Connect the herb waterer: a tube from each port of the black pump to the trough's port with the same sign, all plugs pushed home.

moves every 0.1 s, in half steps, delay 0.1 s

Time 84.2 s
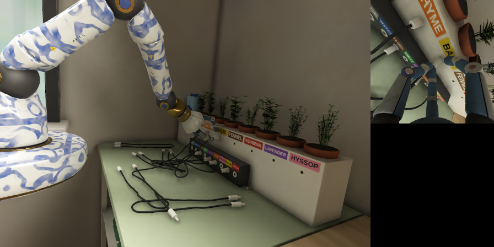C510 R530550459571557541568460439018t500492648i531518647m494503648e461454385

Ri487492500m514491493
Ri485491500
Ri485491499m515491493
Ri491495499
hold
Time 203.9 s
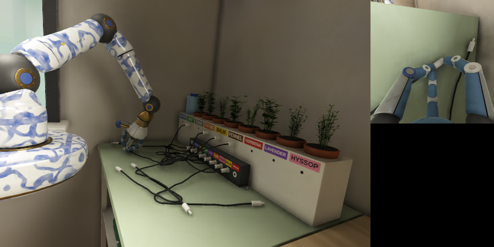C510 R441577486458587525514479597017t500496646i530517647m491506647e424457449

hold
Rt500501499
hold
hold
Rt500491501m498503500
Rm497504500
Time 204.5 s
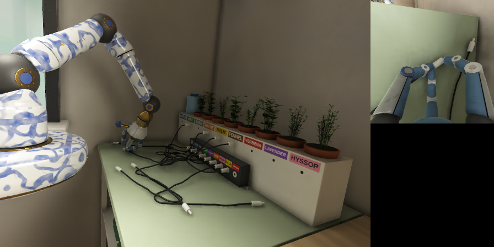C510 R441577486458587525514479597019t500494646i531518647m491504647e424457449

Rm496503500
hold
Rm498501500
hold
hold
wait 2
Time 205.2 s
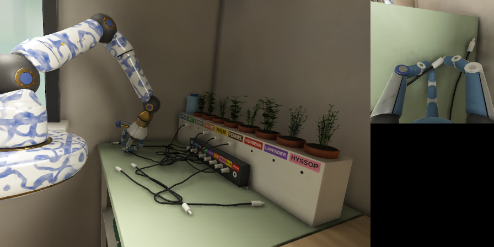C510 R441577486458587525514479597028t500485647i531518647m487508647e424457449

hold
R500502498
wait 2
Rt500498500
Rm499499501
Rt500497500
Rm498498501
Rt500508500m508493498
Rt500517497m516489493
hold
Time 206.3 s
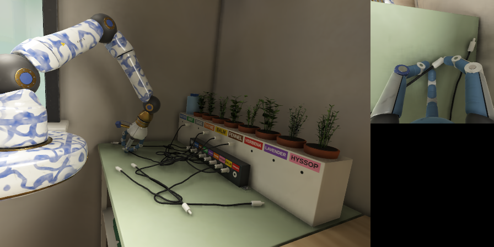C510 R441577486458587525514479597023t500488647i531518647m491504646e424457449

R500500500500500498500
hold
hold
hold
hold
hold
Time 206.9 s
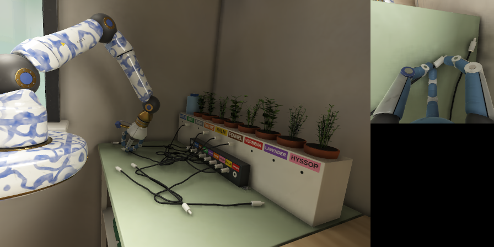C510 R442578486459588525514479597018t500493647i531518647m493506647e424457449

hold
R504484503500508502500
R509466508500520502500
R514440513502538502500
R521418518504552503500
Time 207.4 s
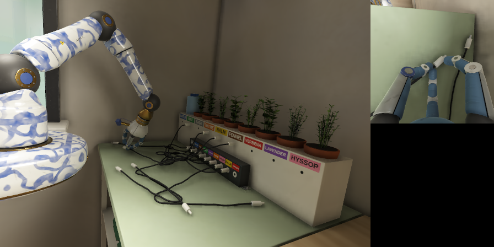C510 R442574487460587528521479596018t500493647i531518647m493506647e423454448

R534412521504562503500
R551420523504566501500
R561432521506568501500
R570440518506568501500
R572450517504566501500
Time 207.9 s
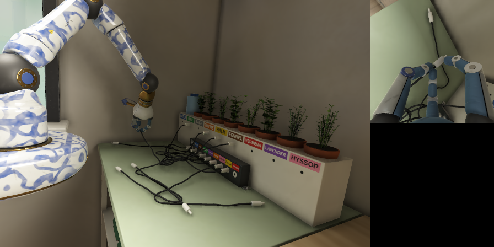C510 R454553493482585549570476567018t500493647i531518647m493506647e416440436

R574458517504568499500
R575470511505568497500
R574484507505568497500
R577496503505568497500e483514523
R579502504503568495500
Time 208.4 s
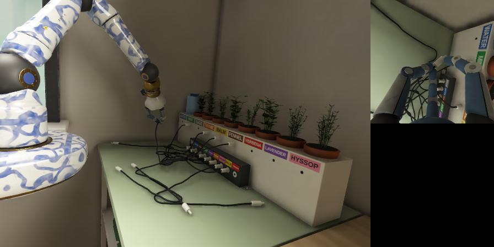C510 R476542497517583554596474510018t500493647i531518647m493506647e412437434

R579512504501564494500
R567520501503550495500e470554567
R536514501503526496500e469542553
Re484516519
R500500498
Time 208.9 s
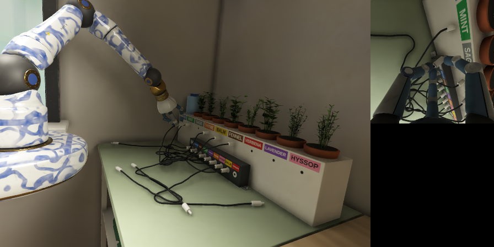C510 R494544497543580541588471463018t500493647i531518647m493506647e406446447

R500502500500500498500
hold
hold
hold
R500500502506500493500
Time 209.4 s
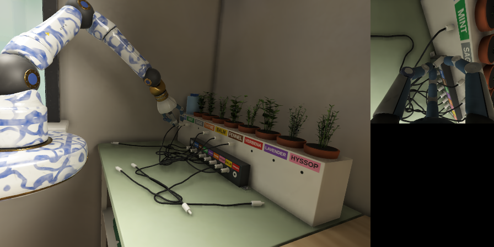C510 R494545497544579542588471463018t500493647i531518647m493506647e405447447

R500502500509502487500
R501510494512506480500
R507514495516510473500
R514510501511516467500
R520508502504524468500
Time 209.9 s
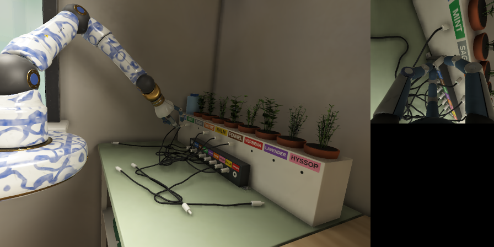C510 R495546497556568547582462456018t500493647i531518647m493506647e398453453

R521508506494532480500
R520508510484536499500
R525508507482532517500
R531500508486522530500
R531490506498504532500
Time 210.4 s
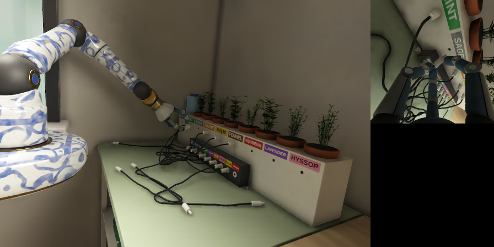C510 R501549498572565523564451441018t500493647i531518647m493506647e397459457

R528486502509490528500
R518492500512484521500
R513494498510486512500
R504498499507492506500
hold
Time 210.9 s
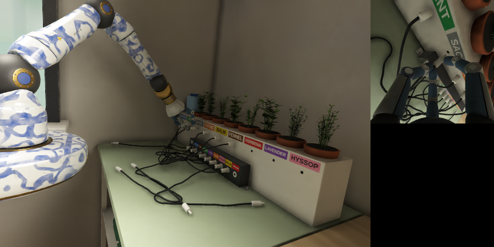C510 R507548498555579528575467443018t500493647i531518647m493506647e426447439

hold
hold
hold
hold
R504502501
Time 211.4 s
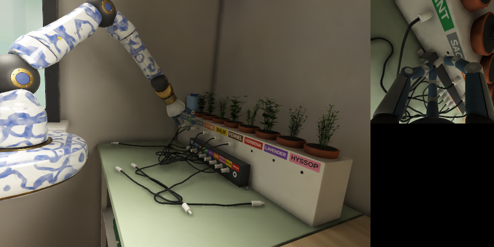C510 R507548498554579530576469443018t500493647i531518647m493506647e427446438

R509504504
R513504507
R515502507
R515498505
R511496506500500498500
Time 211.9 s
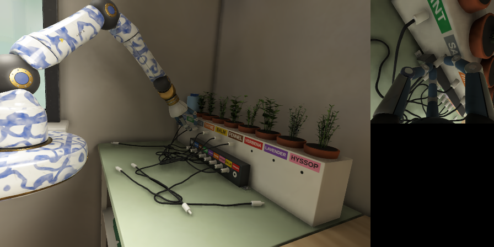C510 R510549500554579529576469443018t500493647i531518647m493506647e430448438

R505502503506500489500
R500510500513500478500
R498512498513500474500
R500508500516502473500
R502506498516502471500e386598591
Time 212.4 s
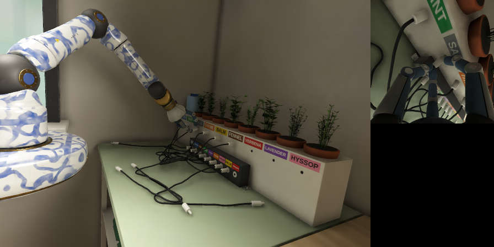C510 R511551500565568536572463441018t500493647i531518647m493506647e417454450

R502502500514500470500
R502498502510500480500
hold
hold
hold
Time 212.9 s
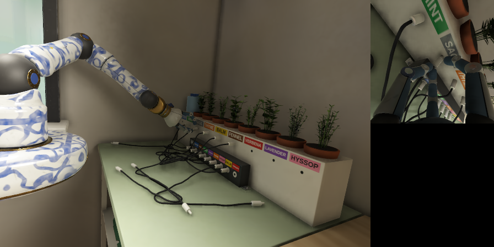C510 R510550500574552542565458437018t500493647i531518647m493506647e398471464

R504498501
R504496501500500502500
R504490503497498504500
R504486503
R504490503500500502500
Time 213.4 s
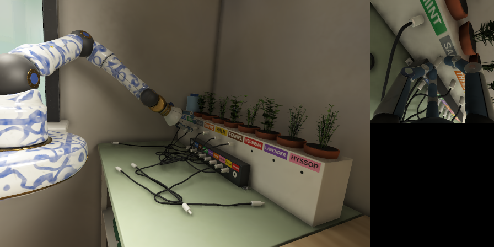C510 R510548501573554542566458438018t500493647i531518647m493506647e399469463

hold
hold
hold
Ri485492501
hold
Ri485492499
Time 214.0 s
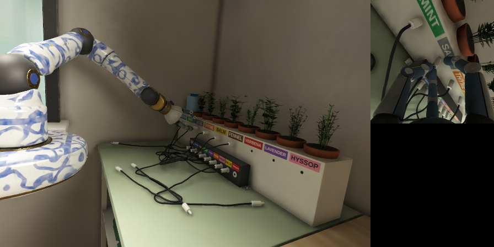C510 R510547501573554542566458438018t500493647i531517647m493506647e399467462

hold
hold
hold
Ri499499500
hold
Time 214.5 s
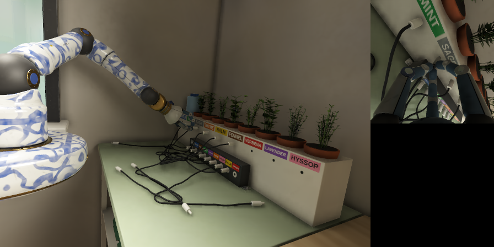C510 R510547501573554542566458438006t500493647i514509647m493506647e399467462

hold
R508502500i499499500
R510502500i498499500
R517502506i498498500
R523502509
R529500510i498499499m511491493
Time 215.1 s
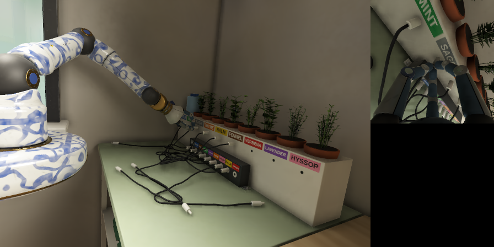C510 R512547501573554542566458438004t500493647i513507647m493506647e401467462

R534500511t500508497i499500499
R532502513
Ri501502499
Ri502503500
Ri501502501
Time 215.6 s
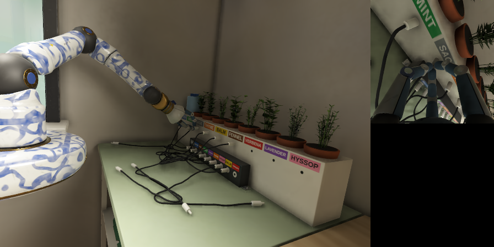C510 R513547501573555541567458438005t500492647i513508646m492504646e403466461

hold
hold
R521504506
R514506503
R511508504i500499500
R515510507m512492493
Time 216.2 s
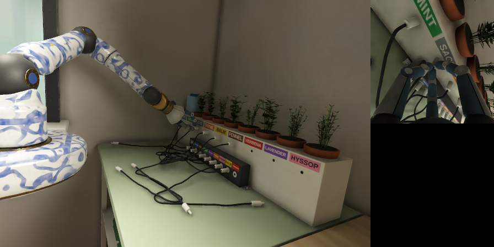C510 R512547501573555541567458438006t500493647i514509647m492504646e403466461

R524508511m513491493
R534504515
R529502510
Rm513491493
R527504509
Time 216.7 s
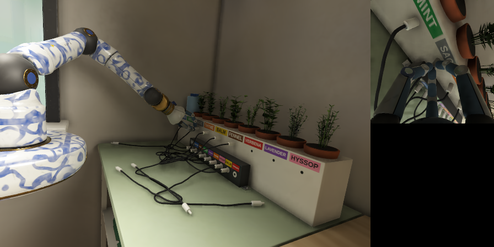C510 R513548502573555541567458438005t500493647i514508647m493504647e404467462

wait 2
R517502506
R507502504e491512506
R500502500
R495502495
R497504495t500509496
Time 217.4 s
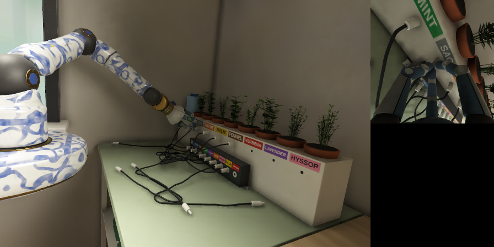C510 R513548502573555541567458438005t500492647i514508647m493503647e402467462

R499504496
hold
hold
hold
Rt500496499i496497500m498502499
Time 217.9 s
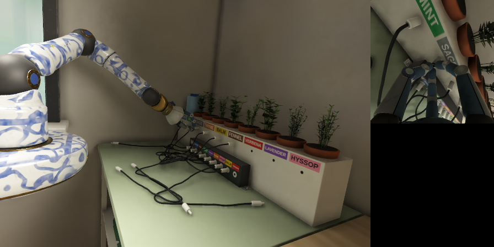C510 R512548501573554542566458438005t500493648i514508647m493504647e401468462

R498500498t500489499i501500500m492505499
R496498497t500483498i505503500m486509499
R492498498t500484498m485508499
R483492494497496504500t500495500m494503500
R469486492494488507500t500502501m500500501
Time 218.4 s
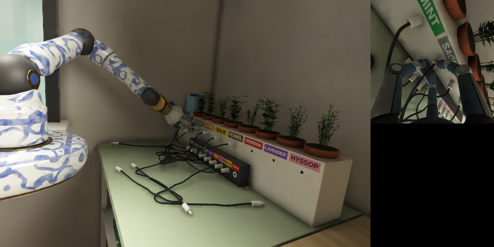C510 R511548501573554541566458438026t500477646i516509647m482511646e400468462

R447480487489476512500
R428478492485462515500e519408435
R419482496485448513500m501499500e528416430
R418490500487438512500e536434436
R425494505490430510500e541456451
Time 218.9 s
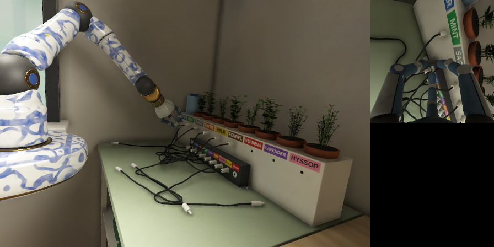C510 R495544498554566553584460463026t500479647i518511647m482511647e403449450

R431498510491424506500e541478468
R434504511491422504500e542496484
R436506514493420505500e539510498
R440508514493418505500e539522510
R442508517493416503500e537532520
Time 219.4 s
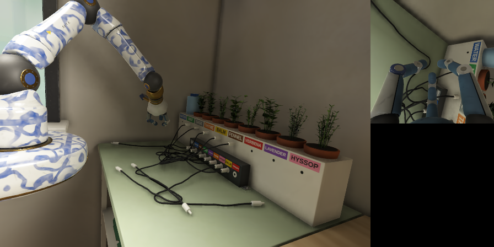C510 R472545502502574567586464537026t500479647i518511647m482510647e412444442

R442512517494416501500
R439516518494416501500
R438518522494416499500
R436522524496416499500
R432526525495418497500
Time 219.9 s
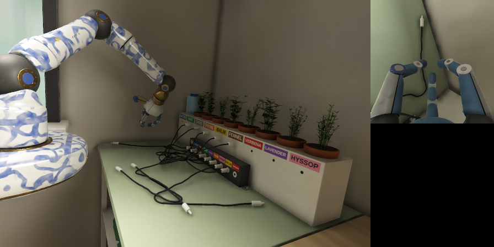C510 R454549507456578544533469589026t500479647i518511647m482510647e420454449

R427534526495422495500
R421548527494430491500
R420558524495440487500
R431562519495456487500
R449560512497470487500
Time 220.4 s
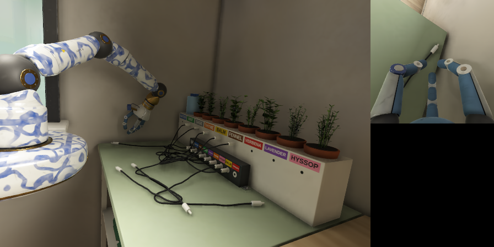C510 R433562512446584503468476592026t500479647i518511647m482510647e417470460

R468546506498482491500
R481530502499492494500
R492514500
hold
hold
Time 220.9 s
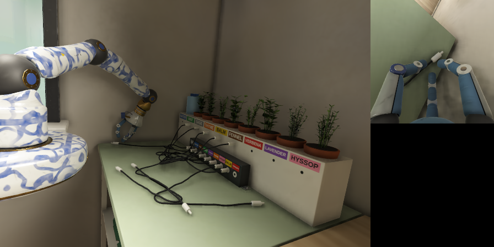C510 R427572513451587496456480588026t500479647i518511647m482510647e410476464

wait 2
R498506500500498500500
R494512499
R488520500502498500500
R486524497502498500500
R490520498
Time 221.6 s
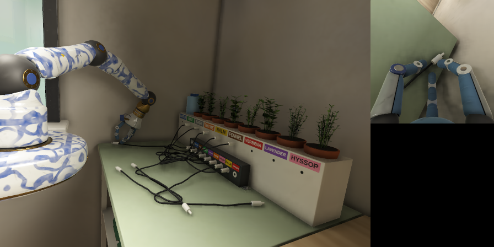C510 R425575513451587496455479587026t500479647i518511647m482510647e410477465

R496512501
R498506500
hold
hold
Rt500509501i511506500m509494501
Rt500522497i513507500m516490497
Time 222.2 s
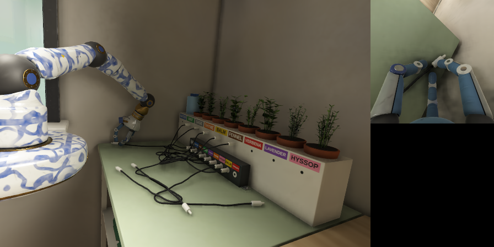C510 R425577513452587496455479587025t500480646i518511647m483511646e409478465

Rt500518498m513492497
Rt500512497m509494496
hold
hold
hold
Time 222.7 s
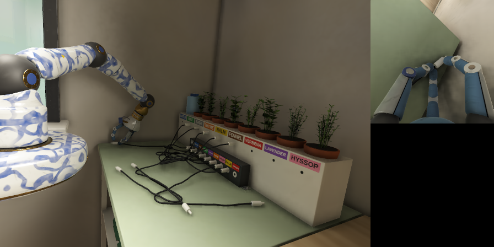C510 R424578513451587496455479587018t500495647i531518647m492508647e409478465

hold
hold
R502480500500504502500
R506456499503510507500
R520428494514522521500
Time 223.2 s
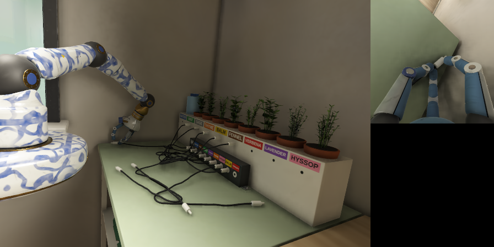C510 R425576513451587496456479587018t500495647i531518647m492508647e409477465

R535410491524534533500
R549406490523550535500
R555414493520566535500
R554432495516578532500e526442452
R549450498511582527500
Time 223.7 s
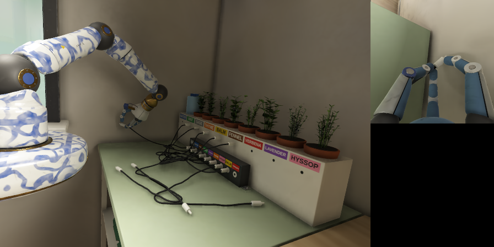C510 R434553512437569534501457590018t500495647i531518647m492508647e421461453

R544464503510584522500
R540472504508584520500
R535480507507582516500
R533486511507578514500e463464480
R528490514506574511500e457474489
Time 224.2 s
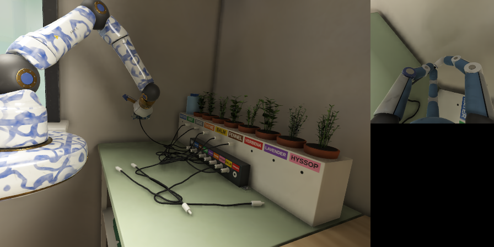C510 R447543515472553580572456554018t500495647i531518647m492508647e419446442

R527494516506570511500e454482497
R527498518504568511500e450492506
R528500522504566511500e446498514
R529502526504564511500e445508521
R536506532503564513500e443520529
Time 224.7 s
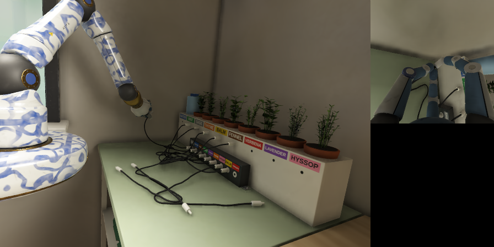C510 R456541518518548586593463501018t500495647i531518647m492508647e407442442

R547510542502564519500e450532537
R555516552501562527500
R562516557496546540500
R566514558492528547500
R574510550494516542500
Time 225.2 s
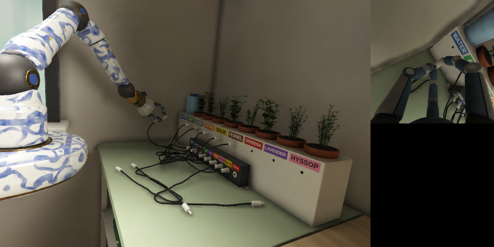C510 R471545529552558563582486445018t500495647i531518647m492508647e401449450

R567508542498508530500
R551504531501504516500
R535502519503504507500
R516500509
hold
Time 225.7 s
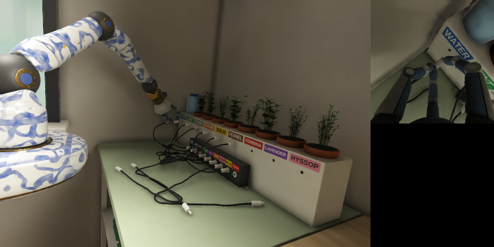C510 R486549538542572556577504437018t500495647i531518647m492508647e422456449

hold
hold
hold
R503502505500496500500
R508502510502492500500
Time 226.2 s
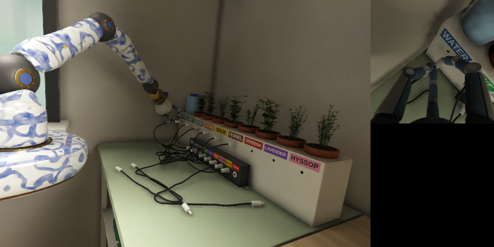C510 R487549539542571556577504437018t500495647i531518647m492508647e423456449

R509502508502492498500
R507502506
R503500505500498500500
R502500502500498500500
hold
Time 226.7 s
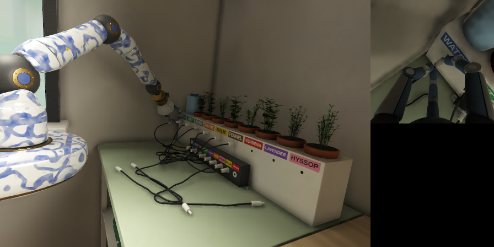C510 R488550541540571559580504441018t500495647i531518647m492508647e428458448

hold
hold
R504500501
R509500504
R511496504
R512494502500502498500
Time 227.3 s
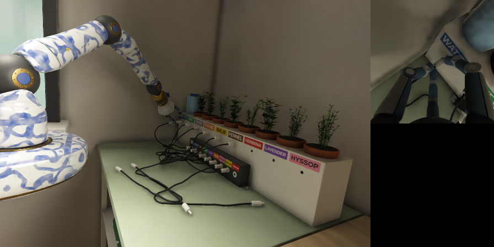C510 R489550541539571559581504441018t500495647i531518647m492508647e429459448

R506498501506506491500
R502504500512510482500
R500508502513514478500
R500508502513514476500
R500508502513514474500
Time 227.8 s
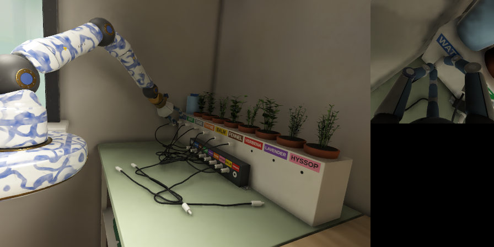C510 R490550542550562560577500436018t500495647i531518647m492508647e419460454

R502506500513514476500
R502500502509510484500
hold
hold
hold
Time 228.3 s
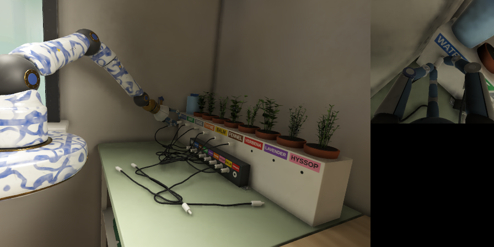C510 R490550542563548561571495430018t500495647i531518647m492508647e404468462

Ri492496500
Ri484491500
Ri484491500
hold
hold
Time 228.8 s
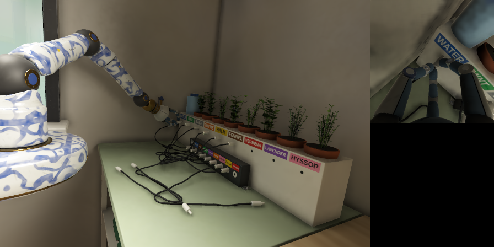C510 R490550542564548560571494430009t500495647i519511648m492508647e404468462

hold
Ri498499499
Ri497498498
hold
hold
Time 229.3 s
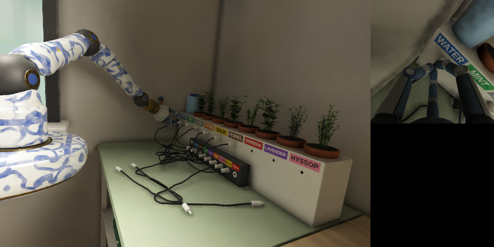C510 R490550542564548560571494430005t500495647i514508647m492507647e404468462

R506492499
R507486497i500500501
R507488497
R512494502
R519498508
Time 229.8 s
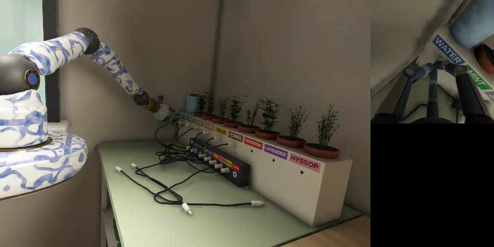C510 R490548542564548560571494430004t500495647i513507647m492507647e404467461

R525498509m508493496
R531498510m510493496
R534496511t500509496
R533494509t500511496
hold
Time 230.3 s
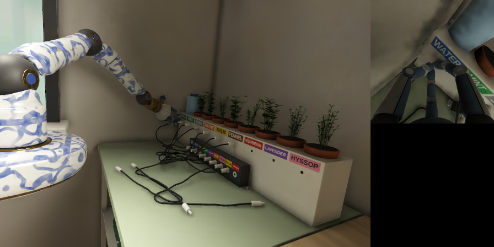C510 R492549543563549560571494430005t500494647i513507647m489503647e407468461

hold
hold
R524498503
R519498498
R519498496
